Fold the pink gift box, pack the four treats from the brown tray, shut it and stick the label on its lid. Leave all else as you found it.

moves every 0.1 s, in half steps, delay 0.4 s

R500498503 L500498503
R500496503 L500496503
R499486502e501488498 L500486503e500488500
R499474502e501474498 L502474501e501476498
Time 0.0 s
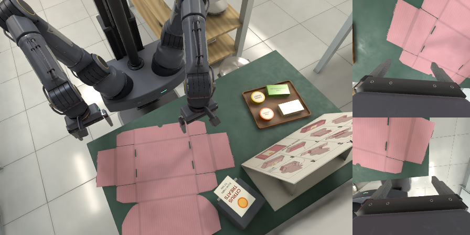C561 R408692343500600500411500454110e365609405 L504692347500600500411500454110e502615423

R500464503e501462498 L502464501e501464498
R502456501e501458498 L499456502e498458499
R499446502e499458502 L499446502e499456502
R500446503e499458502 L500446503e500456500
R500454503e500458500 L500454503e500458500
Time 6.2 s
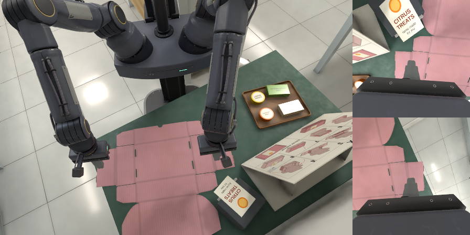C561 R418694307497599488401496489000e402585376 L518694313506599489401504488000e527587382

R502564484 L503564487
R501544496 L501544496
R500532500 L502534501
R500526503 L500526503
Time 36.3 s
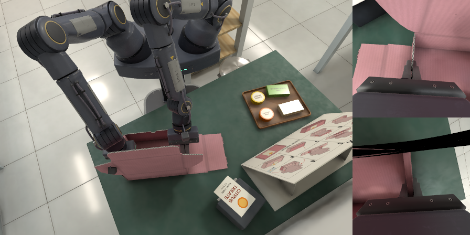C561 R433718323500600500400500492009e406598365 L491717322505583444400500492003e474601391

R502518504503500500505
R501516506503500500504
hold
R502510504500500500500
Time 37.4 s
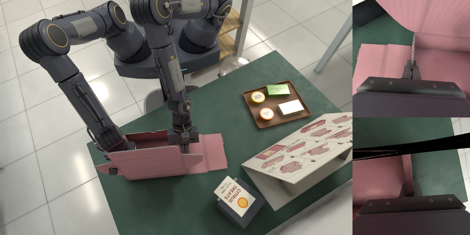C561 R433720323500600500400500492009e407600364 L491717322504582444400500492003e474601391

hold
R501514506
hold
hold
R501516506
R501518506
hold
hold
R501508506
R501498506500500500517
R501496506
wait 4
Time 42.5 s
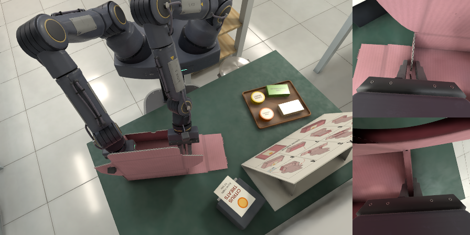C561 R433717323500600499400500492009e406597366 L491717322505583444400500492028e474601391

L515428530529500505500
R502498501500500500500 L523442519534502509495
R502498501500500497500 L544462509532504515500
R499498502501500496500 L560480505525504523496
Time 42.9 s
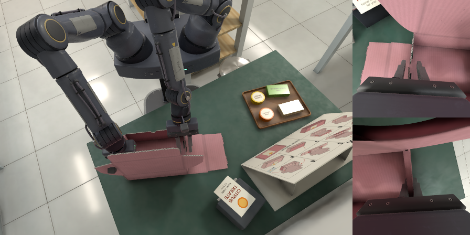C561 R433717323500600500400500492009e406597366 L491707327504585447400500492028e478592396

R499498502499500494500 L572496503519504528500
R500498503499500494500 L577506503516506531497
R502498501501500493500 L577508503516506531500
R500498500501500493500 L583508502515506532500
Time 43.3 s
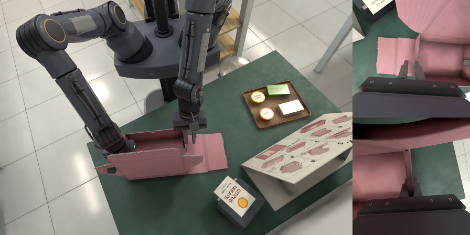C561 R433717323502600500400502492009e405598366 L499697331493595470401491493012e520577392

R499498502501500493500 L583510502515506532500
R500498503501500493500 L582512504515504532492
R499498502499500494500 L573518504514504534500e598580514
R499498502499500494500 L567528502512504533500
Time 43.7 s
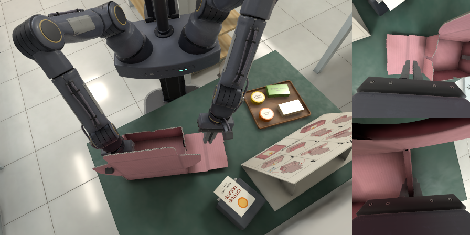C561 R433717323506600500400506492009e402598366 L515698331471594482405470495008e555586392

R500498503501500496500 L547546502508504529500
L519558502504502524500
R499500502 L502556504502500517500
L496542502498500512500
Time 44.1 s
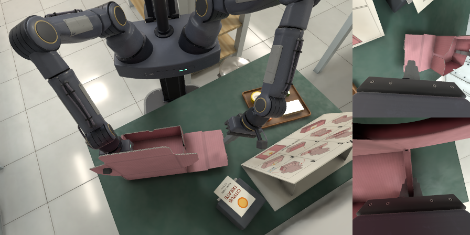C561 R433717323509600500401509492009e400599367 L530701331451587492414450494000e572597394

L496524502
hold
L500500503500500500500
hold
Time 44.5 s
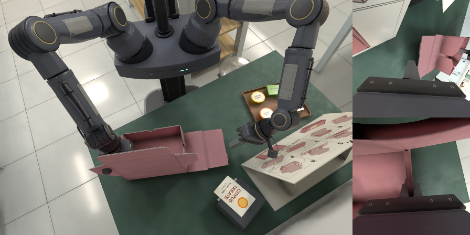C561 R433717323511599501401511492009e399599367 L534712331437578495423437494000e582614393

hold
L499498502
R499498502
L496498502
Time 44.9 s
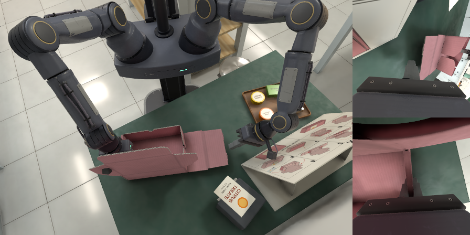C561 R433717323511599501401511492009e399599367 L534714331436576495424436494000e583618393

hold
R499498502 L499498502
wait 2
L482498501
L463492501500500503500
L454470500498500512500
L460446499498500519519
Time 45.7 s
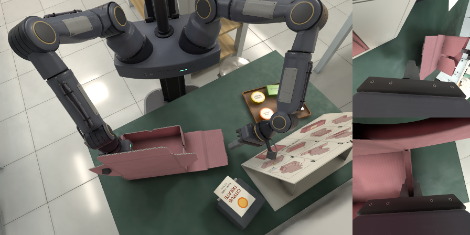C561 R432717323511599501401511492009e398599367 L534714331436576495424436494000e583618393

L462432500499500520500
L466432498499500514539
L470446499499500504500
L472462500501500496540
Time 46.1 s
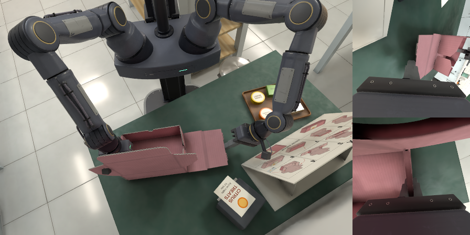C561 R432717323511599501401511492009e398599367 L527710331432573494427432494000e583617393

L472472500501500486538
L473476499500500477540
L474478500502500471528
L477482500503500467531
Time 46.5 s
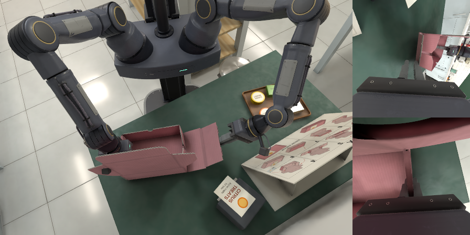C561 R432717323511599501401511492009e398599367 L521699331426567494433426495021e582613395

L480482499503500464500
L482480501503500461514
R502498501499500502500 L482486501503500461500
R502498501499502507500 L479492501503500461500
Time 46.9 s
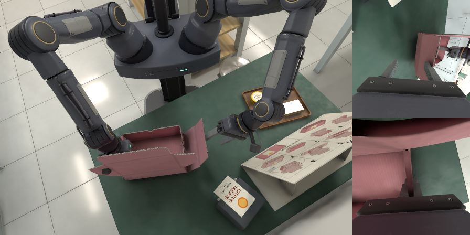C561 R432717323511599501401511492009e398599367 L515693330437578495423437494077e574602393

R503498502498500512500 L472504500503500461500
R503498502499500514500 L463512499504502463500
R503498502500500510500 L451516497503502467500
R502498501499500504500 L446516498501500473500
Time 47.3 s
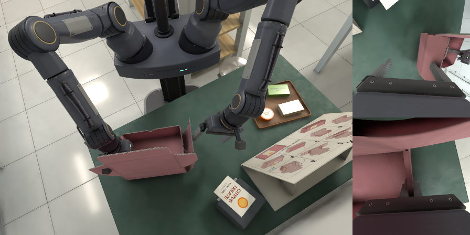C561 R432717323510600501401510492009e399599367 L511690330461592497408461492105e558589391

L443522498501500476500
L448532497502500481500
L463544499500500490500e458532469
L473550502500500497494e477534471
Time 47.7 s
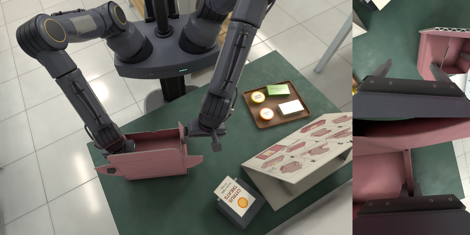C561 R433717323500600500400500492009e406597366 L503692329486599499401486492105e539586386

L488554503
L495554503500500500477
L496552502500500500500
L492548501500500500471
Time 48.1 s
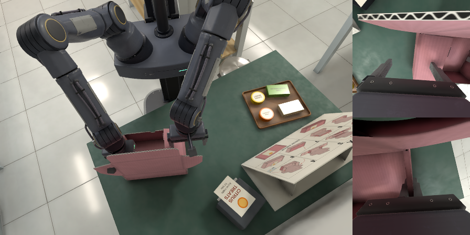C561 R432717323500600499400500492009e406597366 L493698328500600500400500492104e525590380

L494546501
L499538502
L502522501
L503506502
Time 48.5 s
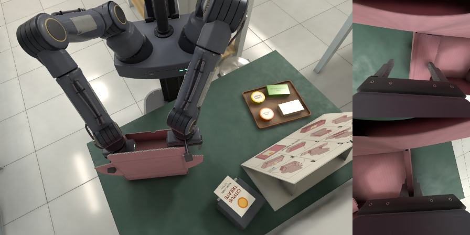C561 R433717323500600499400500492009e407597366 L490711328500600500400500492079e521598375

hold
L503500502500500500460
L502500501500500500460
L502498501500500500460
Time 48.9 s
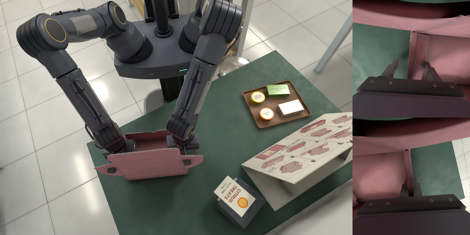C561 R433717323500600499400500492009e406597366 L489717328500600500400500492072e519601373

L502498501500500500460
L503498502500500500460
L505500504498500499463
L509500502500500497500
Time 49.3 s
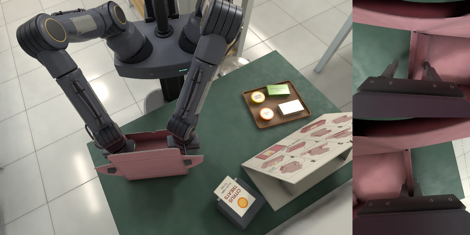C561 R433717323500600500400500492009e406597366 L489717328500600500400500492066e519601373

hold
hold
hold
hold
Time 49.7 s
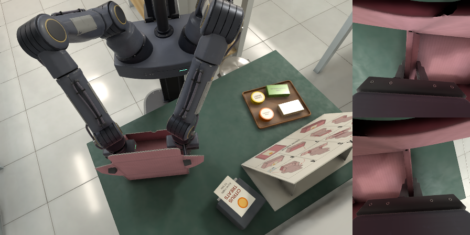C561 R433717323500600499400500492009e406597366 L489717328499600500400499492023e520601373

L499508502
L499512502
L500520503
L500526503
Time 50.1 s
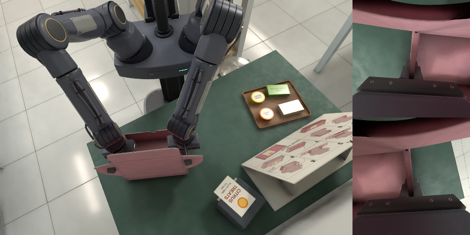C561 R433717323500600499400500492009e406597366 L490717328500600500400500492009e520601373

L500530503
L500530503
L499530504
L499526504
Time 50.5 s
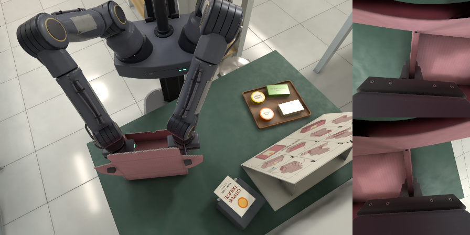C561 R433717323500600499400500492009e407597366 L490717328500600500400500492010e519601373

hold
hold
R500498503501500498526 L499510504502500501526
R499498504 L499500504
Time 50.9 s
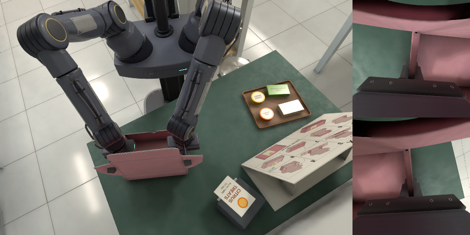C561 R433717323500600499400500492009e407597366 L490719328501600499400501492010e519602372

R499496504 L498496503
R499492504502500501500 L498492503
R499470504 L499472504
R501444506 L501446506
R498416509e480456538 L501420508
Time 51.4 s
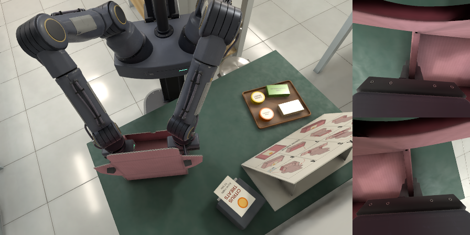C561 R433717323500600499400500492009e406597366 L490719328500600499400500492009e519602373

R491402511498500499491 L504404508499502502512
R464410517493500499500 L527408508492504501500
R437428524487500500480 L553424511483506499517
R415450530483500499500 L574452516476510499500
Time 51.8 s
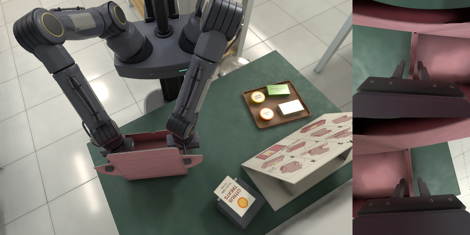C561 R432709324500600500400500492035e404591371 L490711328500600500400500492036e521595376

R405464532478500498492 L589478523473512499511
R400470533478500498500 L595496535477512500500
R408472532481500498495 L589504548484512500500
R426478526484500500500 L588510560490512500500
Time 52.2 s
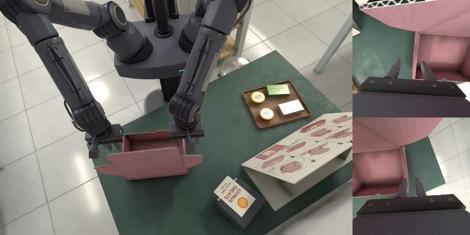C561 R425692327500600494400500492015e398581383 L495694330500600493400499495062e526584385

R449484519489500501500 L582514568496510499500
R474492510 L581516572498508499500
L578518575498508499503
R502498501500500500500 L576518575500510500500
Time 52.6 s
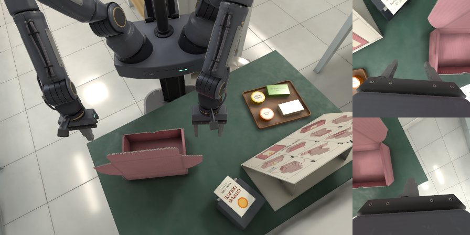C561 R404685334502598479400500492000e389573400 L514692337498597477400499504073e537576397

L576518575500510500500
L577518577500508500500
L574516574500508500500
L574516574500510500500
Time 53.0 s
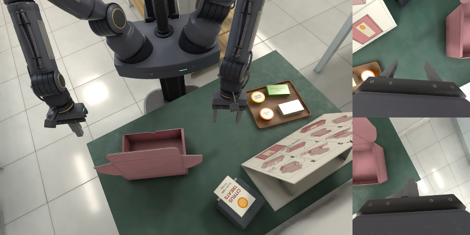C561 R397684336502597474400500492000e387571406 L533696353497597474401500512073e550572408

L576518575501510498500
L574518574501508498500
L569516570500506500500
L555512556500506500500
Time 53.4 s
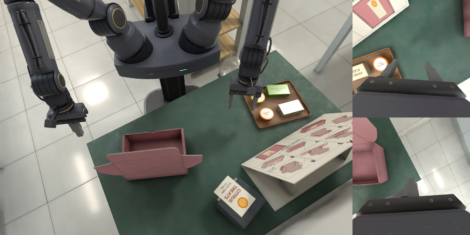C561 R397683336502597474400500492000e387571406 L550700369495596474402500519076e562573419

L542508544
L523504523500502500500
hold
hold
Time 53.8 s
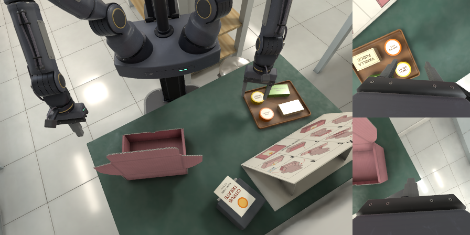C561 R398683336502597474400500492000e387571406 L563703382494596474403500525076e571575429

hold
hold
hold
L500500503
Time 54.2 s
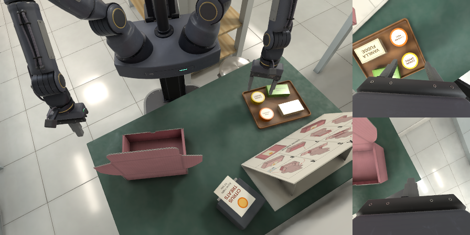C561 R398683336502597474400500492000e387571406 L569704388493596475404500527076e575577436

hold
L502500501
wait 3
L500514503500500500497
L500532503
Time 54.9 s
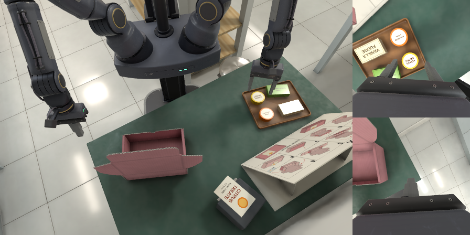C561 R398683336502597474400500492000e387571406 L569705388493596475404500527076e575577436

L502540501
L504540501
L503536502500500500497
L500528503
L500514503501500498497
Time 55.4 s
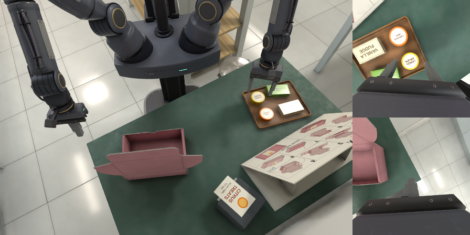C561 R398683336502597474400500492000e387571406 L569708388493597475404500527076e577579432

hold
L499498502
L499498502500500500497
hold
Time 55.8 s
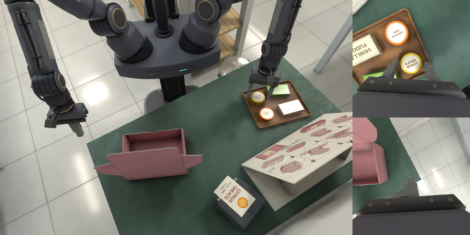C561 R398683336502597474400500492000e387571406 L570716388492597475404499527070e580584424

L500498503500500500497
hold
L499500502498500499497
hold
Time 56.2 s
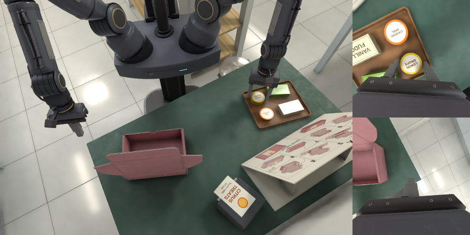C561 R398683336502597474400500492000e387571406 L570717388493597475404500527064e579584422

L499498502500500500497
hold
L502494501
L500474500499500502497
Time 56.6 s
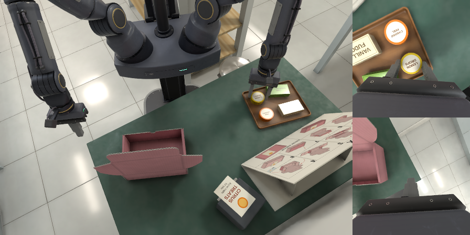C561 R398683336502597474400500492000e387571406 L570717388494597475404501527058e579584421

L497448498
L488424493500498500500
L475412480
L452430457500496500500
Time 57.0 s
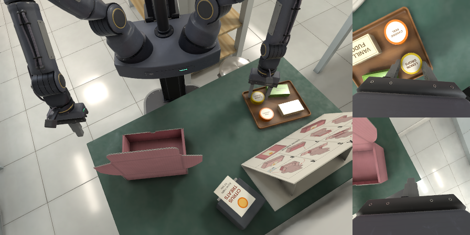C561 R398683336502597474400500492000e387571406 L570716388493597475404500527057e579584422

L433460439500492500500
L422478425500490500500
L423488426499490502500
L422490425499490502500
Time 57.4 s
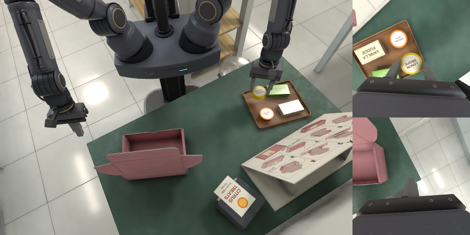C561 R398683336502597474400500492000e387571406 L567702386493597475403500526057e573575436

L420488427500490500500
L420488427500492500500
L419488425497492500500
L420488427497490500500
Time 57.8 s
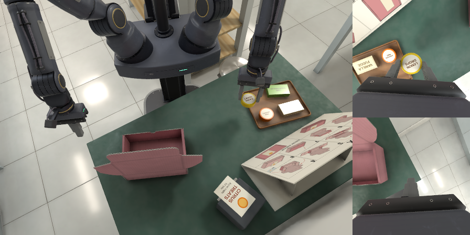C561 R398683336502597474400500492000e387571406 L552696371495597475402500519057e564572425

L418488427499490502500
L418490432500490500500
L414492434500492500500
L410492439499492502500
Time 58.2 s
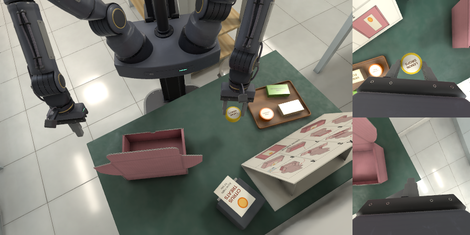C561 R398683336502597474400500492000e387571406 L533693353497597474401500512057e551573408

L407494447499492502500
L403494451500494500500
L401496457500494500500
L397496462497494500500e436528462
